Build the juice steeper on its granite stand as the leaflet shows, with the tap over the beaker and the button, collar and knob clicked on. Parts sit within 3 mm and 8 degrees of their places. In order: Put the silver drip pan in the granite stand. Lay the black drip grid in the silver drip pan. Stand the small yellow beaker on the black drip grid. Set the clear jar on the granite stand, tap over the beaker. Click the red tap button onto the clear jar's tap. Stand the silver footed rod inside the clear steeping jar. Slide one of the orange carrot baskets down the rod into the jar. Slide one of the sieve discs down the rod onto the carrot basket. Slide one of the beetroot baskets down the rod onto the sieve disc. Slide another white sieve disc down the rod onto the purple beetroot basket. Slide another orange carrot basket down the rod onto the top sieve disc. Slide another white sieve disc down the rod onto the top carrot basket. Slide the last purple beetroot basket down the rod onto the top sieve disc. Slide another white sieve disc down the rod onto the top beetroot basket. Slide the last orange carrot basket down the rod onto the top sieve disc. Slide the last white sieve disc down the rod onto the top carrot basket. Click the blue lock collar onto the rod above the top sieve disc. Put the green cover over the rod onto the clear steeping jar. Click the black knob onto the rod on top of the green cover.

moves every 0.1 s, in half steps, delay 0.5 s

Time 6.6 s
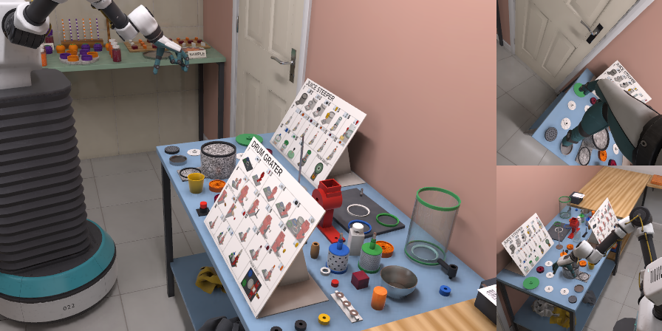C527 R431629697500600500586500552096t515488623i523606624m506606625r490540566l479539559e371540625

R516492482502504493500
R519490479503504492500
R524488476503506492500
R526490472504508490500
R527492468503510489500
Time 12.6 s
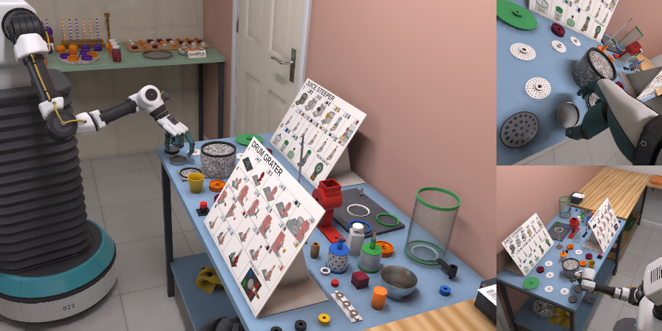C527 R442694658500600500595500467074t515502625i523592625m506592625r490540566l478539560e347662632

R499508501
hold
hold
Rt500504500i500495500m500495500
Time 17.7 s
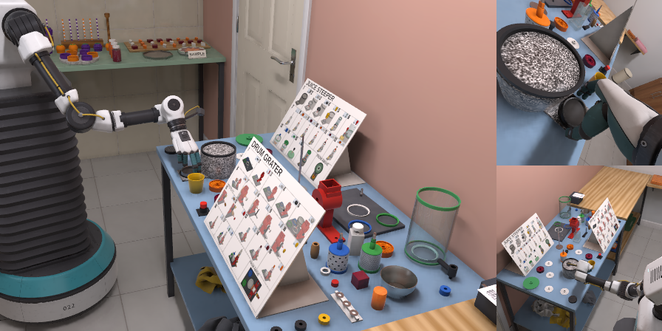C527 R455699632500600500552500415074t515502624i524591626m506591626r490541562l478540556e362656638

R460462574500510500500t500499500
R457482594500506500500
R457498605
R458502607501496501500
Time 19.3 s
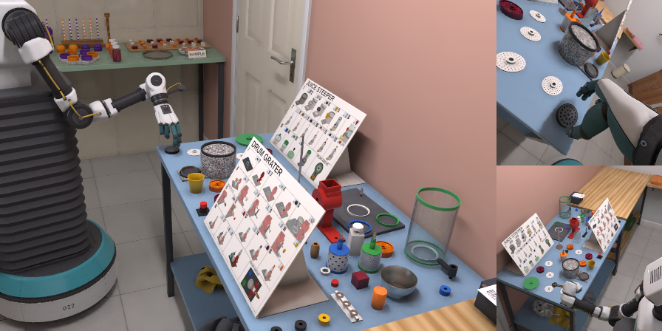C527 R432694681500600500551500414068t515506624i524589626m506588626r490540566l479539560e347667674

R499516501
R499534501
R497540500
R499530501
R499516501
hold
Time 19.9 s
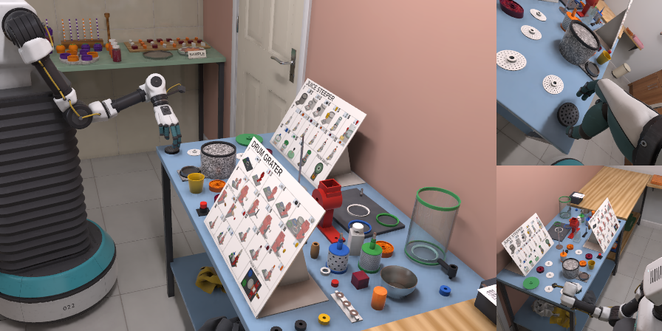C527 R432694681500600500551500414068t515506624i524589626m506588626r490540566l479539560e346667675

hold
Rt500505500i500496500m500495500
hold
Rt500505500i500496500
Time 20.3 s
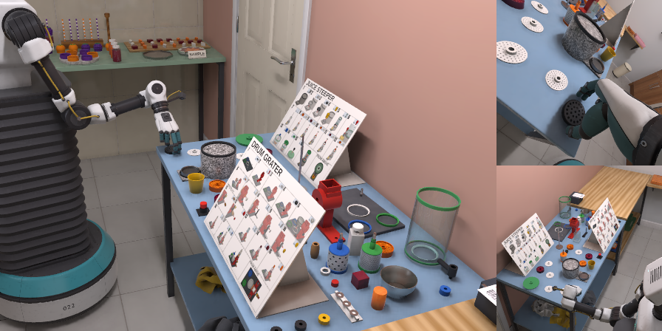C527 R432702681500600500551500414068t515506624i524589626m506588626r490540566l479539560e345668674

Rt500504500i500496500m500495500
Rt500504500i500496500m500495500
Rt500504500i500495500m500495500
Rt500504500i500495500m500495500
Rt500499500i500495500m501500500
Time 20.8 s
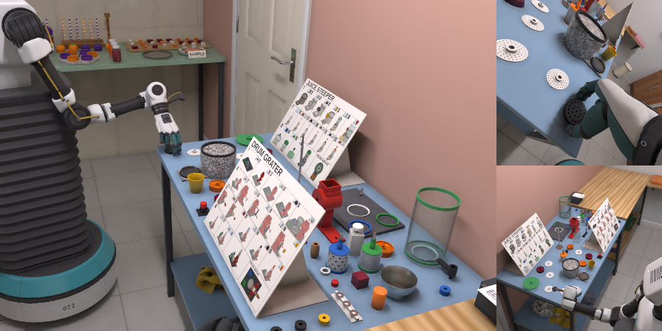C527 R432703681500600500551500414061t515509624i524586626m506585625r490540566l479539560e345668674

Rt500505500i500499500m500498500
Rt500511499i499497499m500496499r500500497l500500498
Rt501517498i499495499m500494498l501500497
Rt501515498i499494499m500493498r500500497
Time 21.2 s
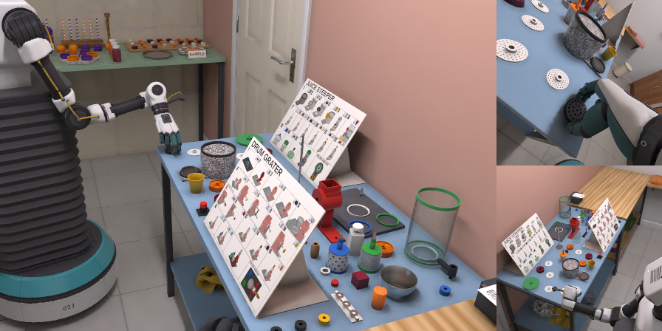C527 R432703681500600500551500414053t515512624i524581626m506581625r490540566l479539560e345668674

R497494500t501515498i499492499m500492498r500500497l501501497
R497478500
R501460496m500492499r500500497l500500498
R515446475500502500500r500501497l500500498
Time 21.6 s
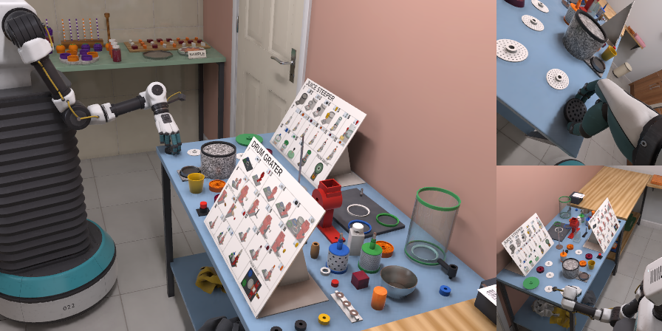C527 R432703681500600500551500414051t515514625i524580625m506580625r490540564l479539558e345668674

R528444451
R537448426500504500500r500501497l500501498
R539454407
R537458397500504500500
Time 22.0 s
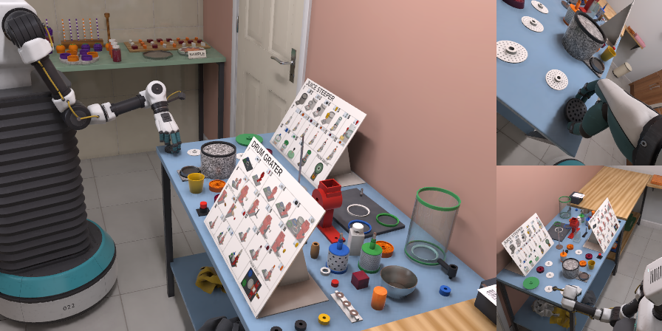C527 R432700681500600500551500414050t515514624i524580625m506580625r490540561l479540555e345668674

R534466397r500501499l500501499
R534478397
R536490396500498500500
R539504407500496500500r500501499
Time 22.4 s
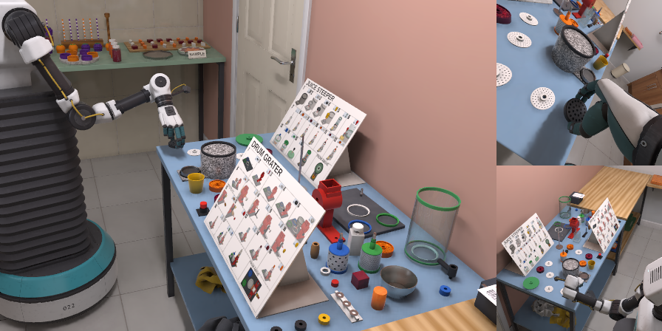C527 R439690669500600500550500413050t515514624i524580625m506579625r490541558l478540553e352666667

R538514422499496499500
R528522448499496499500
R518524472
R506516492
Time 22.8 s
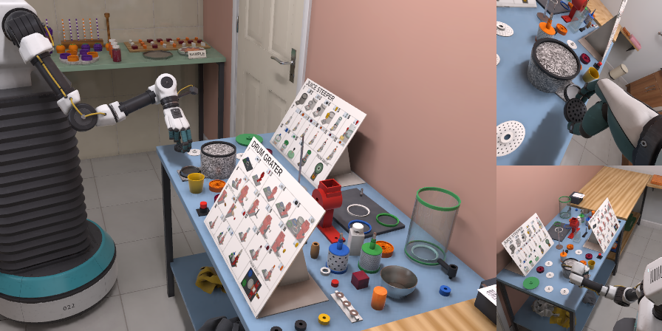C527 R447685647500600501549501413050t515514624i524580625m506579625r490542557l478542551e360660647

hold
hold
hold
R497506503
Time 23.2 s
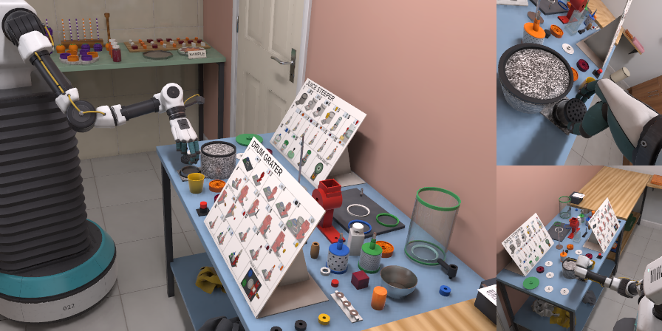C527 R454689633499600501551501414050t515514624i524580625m506579625r490543556l478542551e363654636

R497514506499498499500
R497516506
R497514503
R497512500
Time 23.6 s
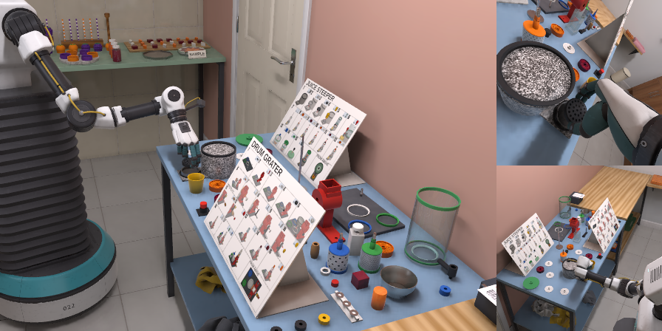C527 R455691632500600500551500414050t515514624i524580625m506579625r490543556l478542551e363654636

R497512500t501511499i500494500m500494499
R499506501t500504500i500498500m500498500
R499502501t500499500i500501500m500501500
Rt500497500i500503500m500503500
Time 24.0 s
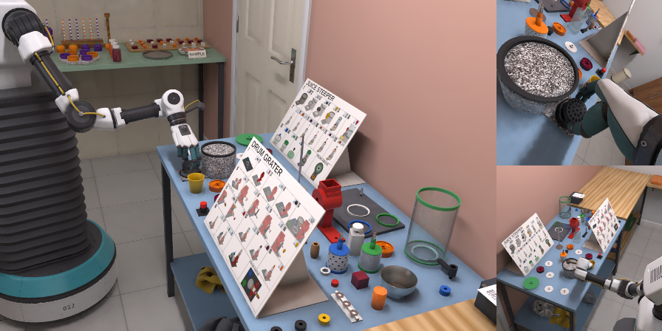C527 R455694633500600500552500415050t515514624i524580625m506579625r490543556l478542551e362655637

Rt500495500i500505500m500505500
Rt500493500i500507500m500507500r500500503l500499501
Rt500495500i500505500m500505500r500499504l501498505
Rr500498507l500499504
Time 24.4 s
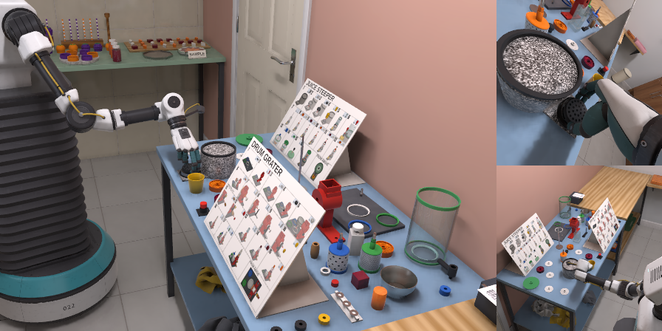C527 R455697633500600500552500415052t515513625i524580625m506580626r490543556l478542551e362656638

Rr500499504l500499503
R497492500r499500503l500500502
R497478500r500500502
R499460496r500500502l501500502
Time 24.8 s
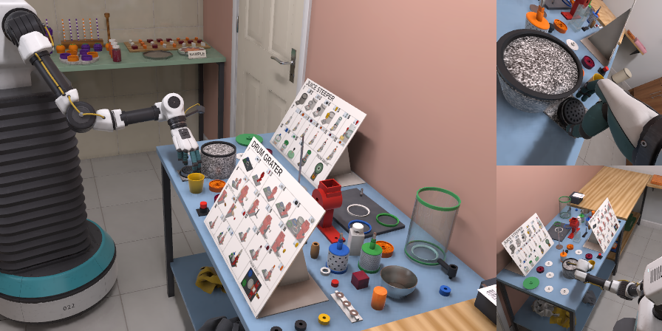C527 R455697633500600500552500415064t515507625i524586625m506586626r490542557l478541552e362656638

R506442480500504500500r500500502
R518434458r500500502l500500502
R528446431
R531462411r500499501
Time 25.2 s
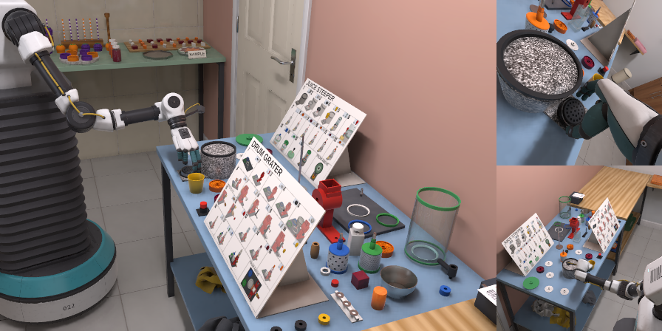C527 R455697633500600500552500415067t515506625i524588625m506587625r490541563l478540556e362656638

R523476406501498499500l501499501
R513484413
R504496435
R501504458
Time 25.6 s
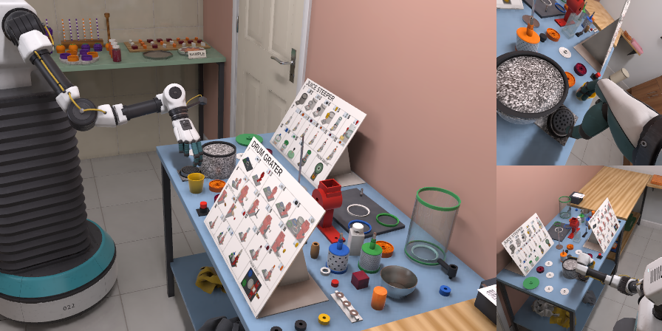C527 R458686627500600500551500414067t515506625i524588625m506587625r490541565l478540559e365652634

R499504482
hold
hold
hold
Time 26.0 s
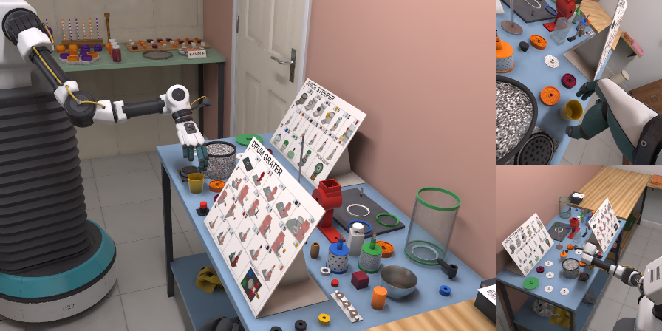C527 R463682608500600501551500414067t515506625i524588625m506587625r490540566l479539560e368643623

R496512501499500501500
R496526504
R496536504
R497534503
R496530501
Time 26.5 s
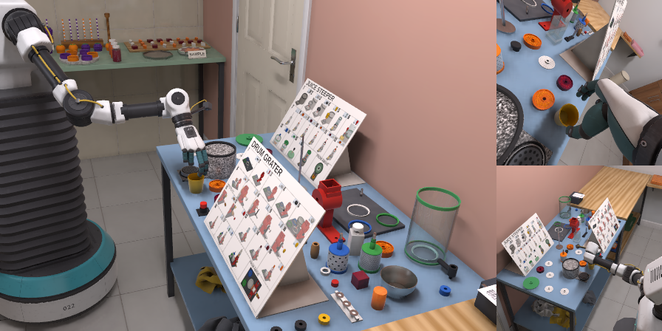C527 R463683604501600500551500414067t515506625i524588625m506587625r490540566l479539560e368641621

R499522501
R497510500
hold
R497496500
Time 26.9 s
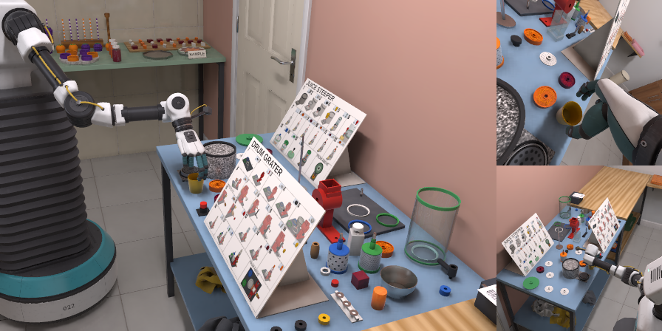C527 R463689605500600500551500414067t515506625i524588625m506587625r490540566l479539560e368643623

hold
Rt500504500i500495500m500495500
hold
Rt500504500i500495500m500495500
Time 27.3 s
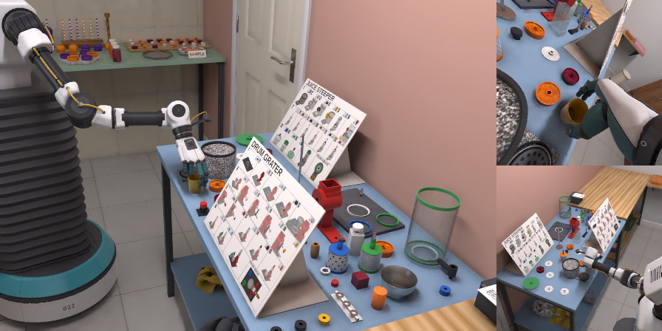C527 R463694605500600500551500414067t515506625i524588625m506587625r490540566l479539560e368645626

Rt500504500i500495500m500495500
Rt500504500i500495500m500495500
Rt499504500i500495500m500495500
Rt499504500i500495500m500495500
Rt500504500i500495500m500495500
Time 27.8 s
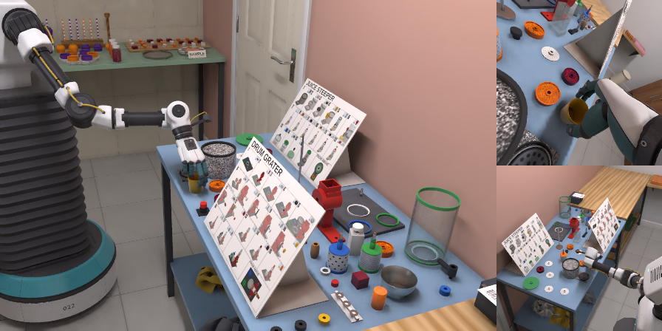C527 R463694605500600500551500414059t515509625i524583625m506583626r490540566l479539560e368645626

Rt500501500i500499500m500499500
Rt501506499i499499499m500498499r500500499l500500499
Rt501510499i499497500m500496499r500500497l500500498
Rt501513498i499495499m500495498l501500497
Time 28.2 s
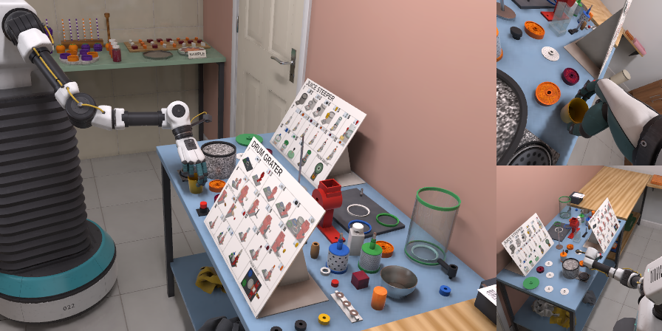C527 R463694605500600500551500414050t515513625i524578626m506578626r490540566l479539560e368645626

Rt500511499i500494499m500494498r500500497
Rt500512499i500492499m500493498r500500497l501501497
R497492503r500500497
R497478503r500500497l500500498
R494462506i499494499r500500497l500500498
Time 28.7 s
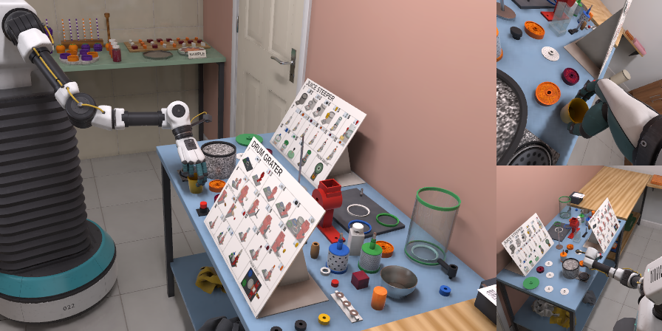C527 R463694605500600500551500414048t515514624i524577625m506577626r490540565l479539559e368645626

R487448521500498500500
R477444545500496500500t501513498m500494499r500501497l500501498
R470452570
R470464590501498501500
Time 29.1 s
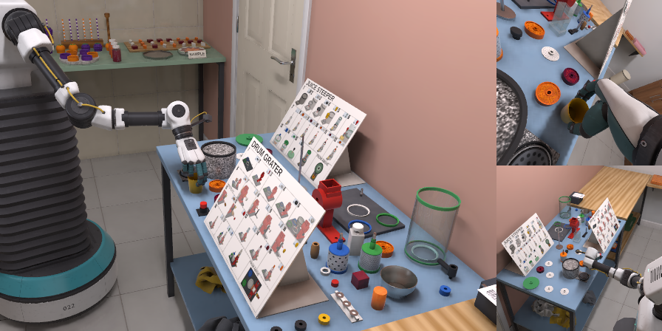C527 R463694605500600500551500414046t515514624i524575625m506576625r490540561l479540555e368645626

R476476596501500501500r499501499l500501499
R484486587500502500500
R492500563
R495508538r500502499l500501499
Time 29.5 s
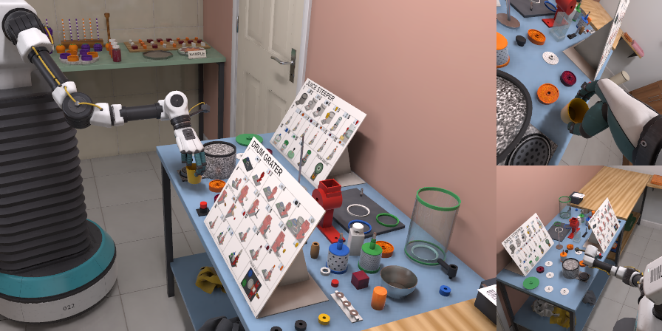C527 R461685609500600500552500415046t515514624i524575625m506576625r490540558l479540553e366643622

R497508517
hold
hold
hold
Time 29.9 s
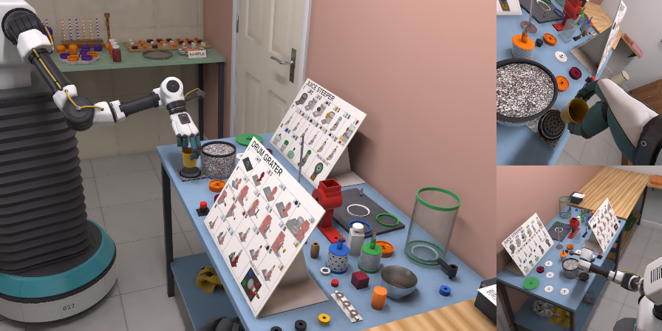C527 R456680627500600500552500415046t515514624i524575625m506576625r490541557l478541552e365649629

R497506500
R497516500
R496520501
R497514500
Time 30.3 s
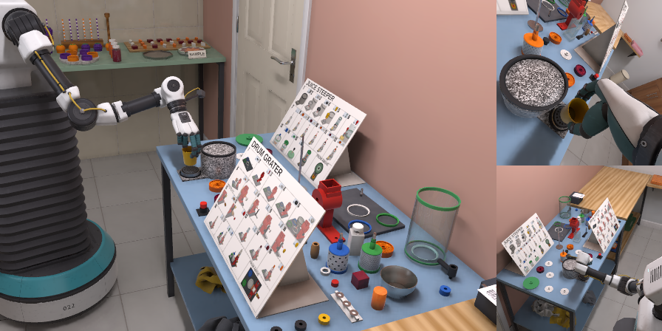C527 R455682632500600500552500415046t515514624i524575625m506576625r490543556l478542551e365652634

R499512501501502499500
R497512500t501509499i499495499m500495499
R497508503500500500500t500503500i500498500m500498500
Rt500499500i500501500m500501500
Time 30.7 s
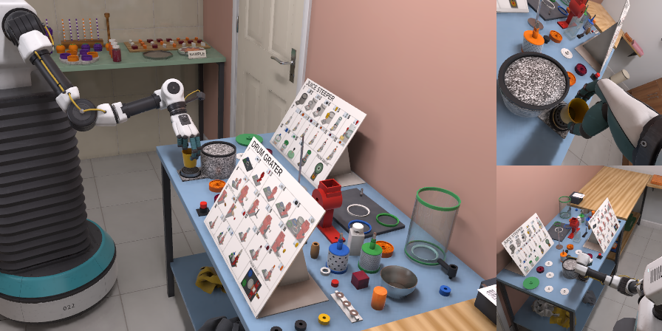C527 R455685632500600500552500415046t515514624i524575625m506576625r490543556l478542551e365652634

R499496501t500497500i500503500m500503500
Rt500495500i500505500m500505500
Rt500492500i500511500m500511500r500498504l500498504
Rt500495500i500509500m500508500r500499504l500499503
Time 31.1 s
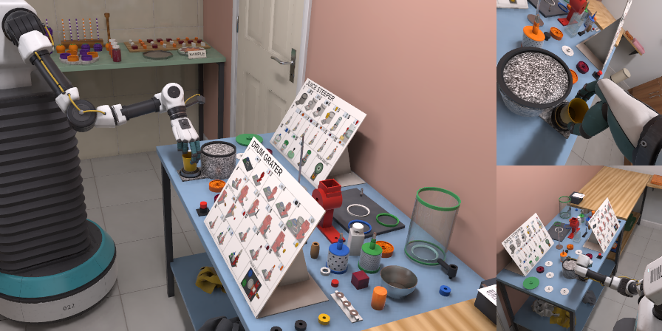C527 R455688632500600500552500414047t515514624i524575625m506576625r490543556l478542551e364653635

Rt500498500r500498507l501498506
Rt500501500i499501500l501500503
R497492500r500500503l500500503
R497478500r500500502l500500502
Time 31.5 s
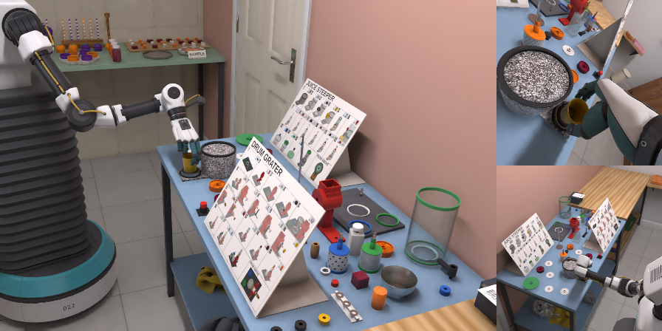C527 R455688632500600500552500415055t515510624i524580625m506580625r490543556l478542551e364653635

R500460500t500495500i500505500m500506500r500500502
R510446493t500483500i500517500m500518500
R523442483t500482499i500517499m500518500r500500502l500500501
R543436470500498500500i500511498
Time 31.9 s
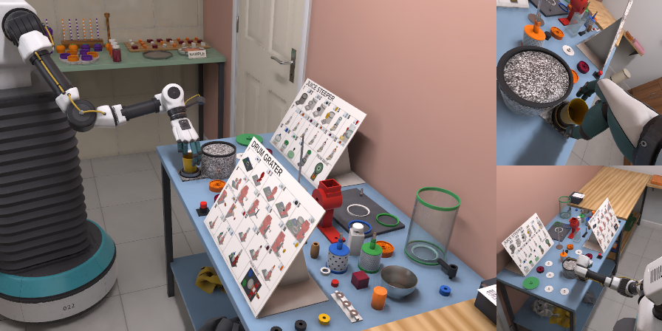C527 R455688632500600500552500415066t515506624i524587625m506587625r490540563l479540556e364653635

R560430459500494500500
R567424452500490500500l501499501
R566420450500486500500
R563416450499480499500
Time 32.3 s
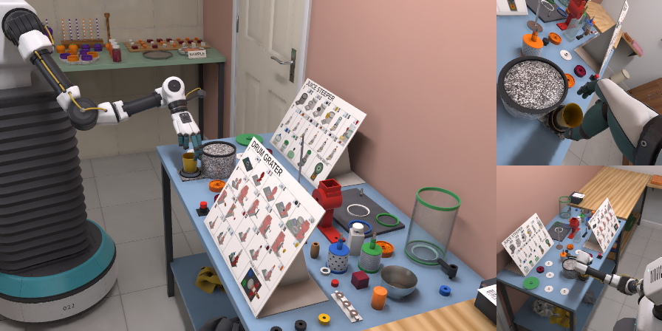C527 R457681631500600500552500415089t515495625i524600626m506599626r490541565l478540558e366651634

R559414454499478499500
R553416457499480499500
R547424460500482497500
R536444471500486497500
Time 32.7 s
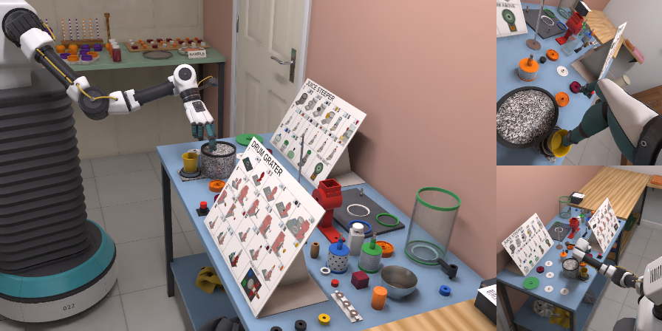C527 R470667622499600501556501417096t515488623i523603625m506606626r490541566l479539560e376642635

R524462479499490499500
R510480490
R500490497
hold
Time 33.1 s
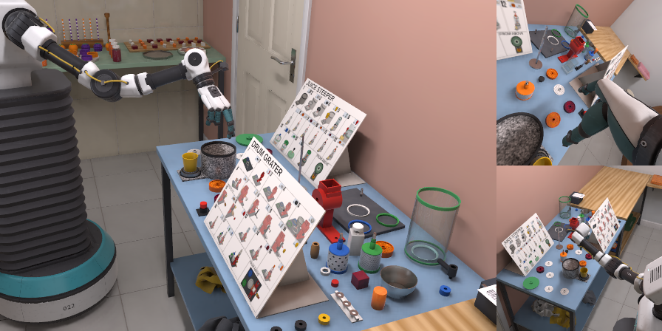C527 R483650613499600501568501426096t515488623i523603625m506606626r490541566l479539560e387627639

hold
hold
hold
R494494503
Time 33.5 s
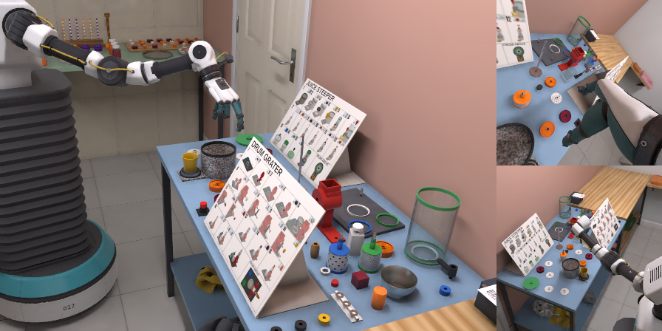C527 R488644609499600500572501431096t515488623i523603625m506606626r490541566l479539560e393616642

R493494501
hold
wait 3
R496496501 B499499501
B498497502
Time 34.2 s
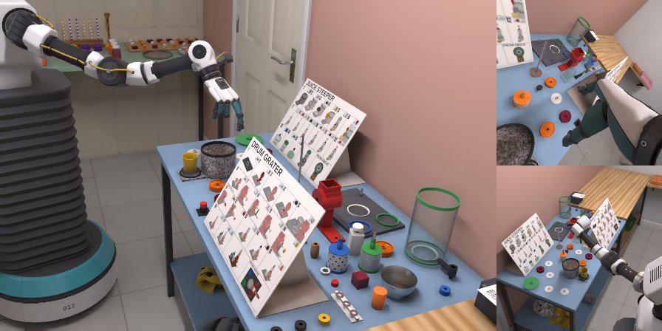C527 R488644609500600500572500431096t515488623i523603625m506606626r490541566l479539560e393617642

B497496502
B497495503
B496493504
B495491505
B494490505
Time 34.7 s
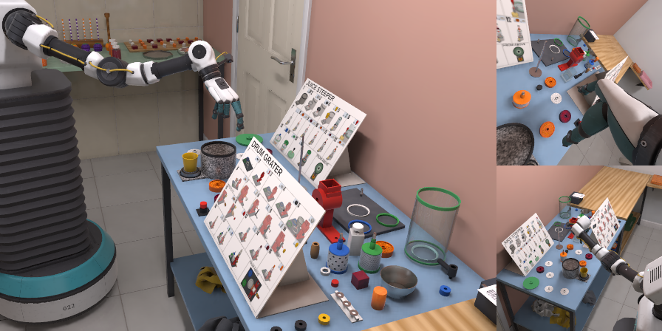C527 R488644609500600500572500431096t515488623i523603625m506606626r490541566l479539560e393617642

B493489506
B492488507
B491487508
B490485508
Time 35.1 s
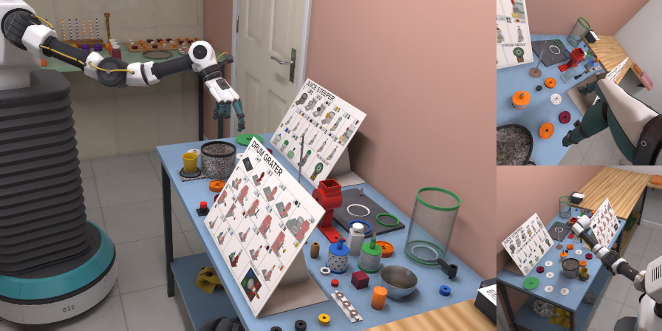C527 R488644608500600500573500431096t515488623i523603625m506606626r490541566l479539560e393617640

B489484509
B489482510
B488481511
B487480511
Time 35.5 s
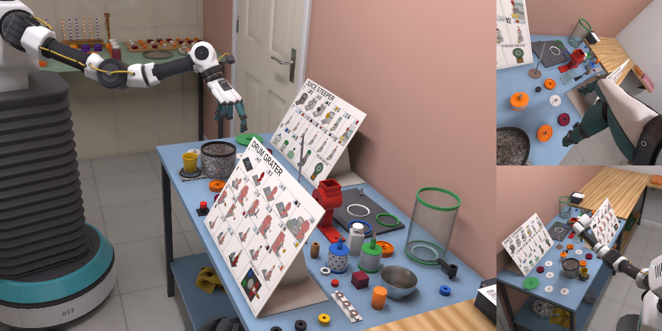C527 R490644606500600500574500433096t515488623i523603625m506606626r490541566l479539560e394617637

B486479512
B486477513
B485476514
B484475514
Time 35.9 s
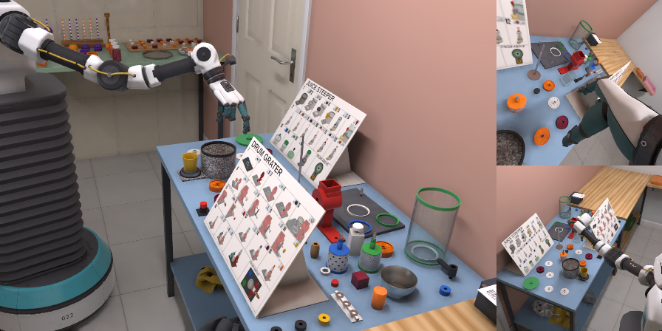C527 R492644603500600500576500435096t515488623i523603625m506606626r490541566l479539560e396617632

B484474515
B483473516
B482472516
B481470516
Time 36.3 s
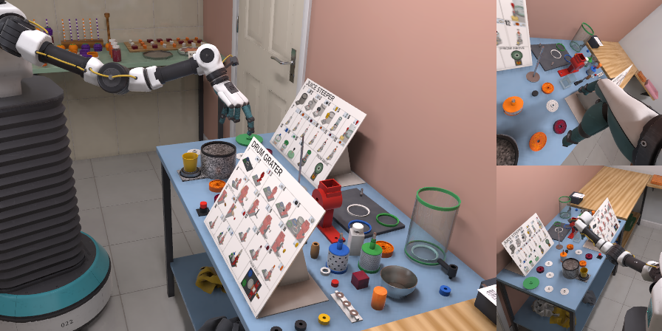C527 R495644600500600500578500438096t515488623i523603625m506606626r490541566l479539560e398617625

B481469517
B481469518
B480468518
B479466519
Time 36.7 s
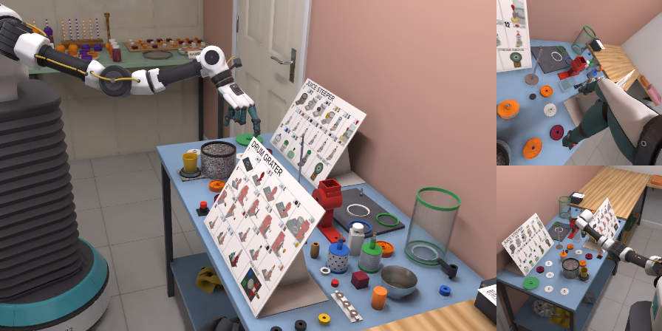C527 R499644597500600500581500441096t515488623i523603625m506606626r490541566l479539560e401617617

B479466519
B478465520
B477464520
B477464521
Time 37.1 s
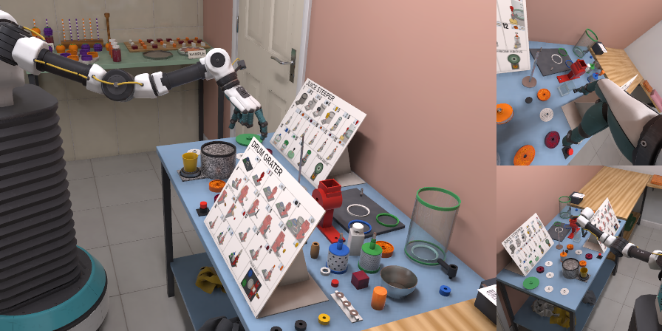C527 R504644592500600500584500445096t515488623i523603625m506606626r490541566l479539560e404617608

B477463521
B477463521
B477462521
B476461522
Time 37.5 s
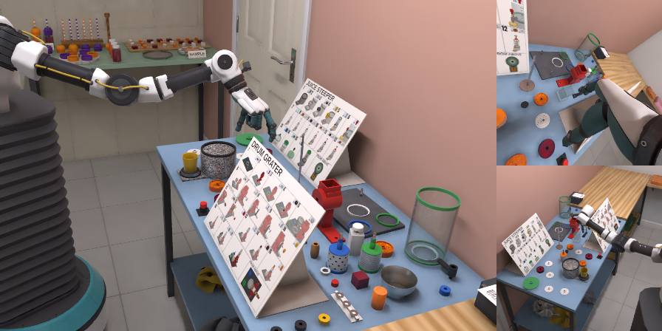C527 R510644587500600500587500450096t515488623i523603625m506606626r490541566l479539560e409617598

B475460523
B475460523
B474459523
B474459523
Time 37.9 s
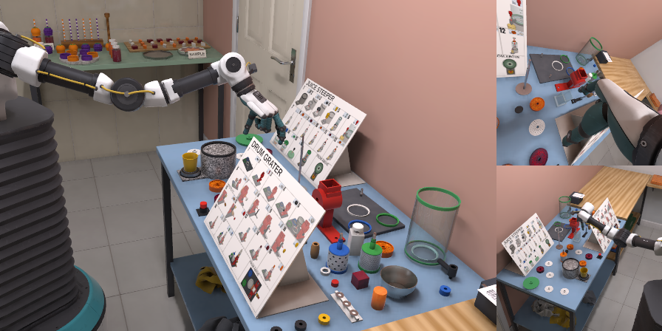C527 R516644583500600500589500455096t515488623i523603625m506606626r490541566l479539560e415617587

B474458524
B474457524
B474458523
B474458523
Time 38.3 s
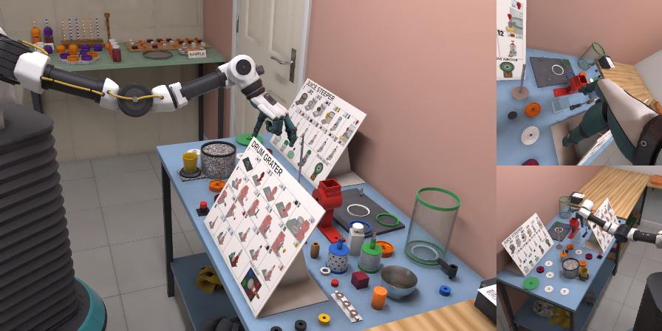C527 R523644579500600500592500461096t515488623i523603625m506606626r490541566l479539560e422617576

B474458524
B474458524
B474457525
B474457524
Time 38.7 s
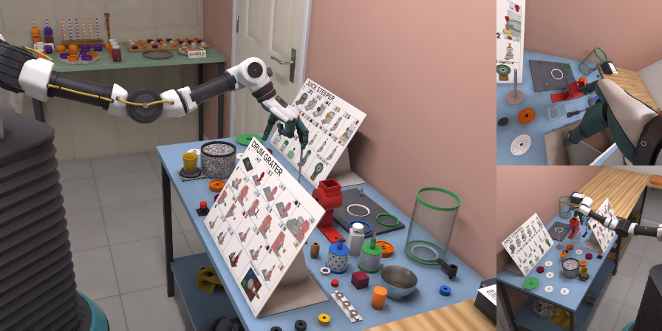C527 R531644574500600500595500468096t515488623i523603625m506606626r490541566l479539560e430617565

B474458524
B473457524
B474458524
B473457524
